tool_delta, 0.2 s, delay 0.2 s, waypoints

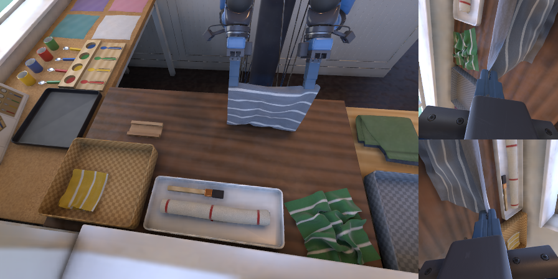R 46 475 467, -8 77 -64, -9 -64 -76, 3. L 269 475 442, -7 77 -64, 8 64 76, 3. Base. Camera 1540, -6 87 49, 100 6 0

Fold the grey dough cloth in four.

R500510542495499500499 L500490542505500501499 B500500500
